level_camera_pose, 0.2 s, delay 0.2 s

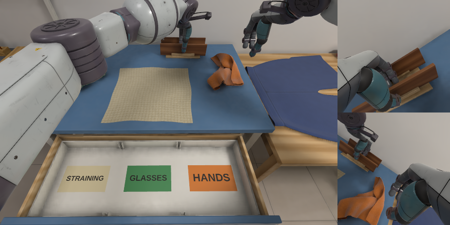R 303 311 571, 1 100 9, -1 -9 100, 28, tips 22 34 153, 34 82 154, 9 82 154. L 76 433 802, 0 100 -1, -1 -1 -100, 26, tips 21 -35 153, 34 -81 154, 9 -81 155. Base. Head 0 50. Camera 599, 0 77 64, 100 0 0
R576578393501600509499491600028t500500500i500500500m500500500 L519608450500600499499499400026t500500500i500500500m500500500 B500500500 E500500

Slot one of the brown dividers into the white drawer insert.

L519611450500600499499499400027i500501500
